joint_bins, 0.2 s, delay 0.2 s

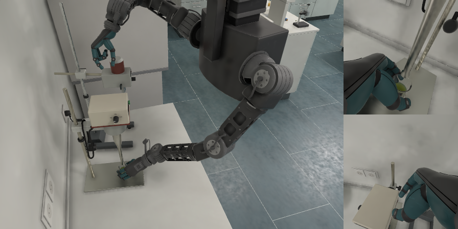R joints 135 72 -115 129 -91 70 -90, 459 -214 605, -1 46 -89, 92 -35 -19, 18, tips 15 24 124, 15 69 125, 7 44 74, -10 40 66. L joints 21 -6 -71 44 122 36 -16, 491 -142 48, 37 -67 -65, -88 -47 -1, 45, tips 15 -16 124, 21 -76 125, 4 -76 125, -12 -76 121. Torso joints 689. Base. Camera 669 747 1138, -35 -68 -64, -88 47 -1

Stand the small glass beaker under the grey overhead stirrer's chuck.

128 128 128 128 128 128 128 47 128 128 128 128 128 128 128 128 128 128 128 128 128 128 128 128 128 128 128 94 128 126 128 128 131 128 128 124 128 128 131 128 128 128 128 128
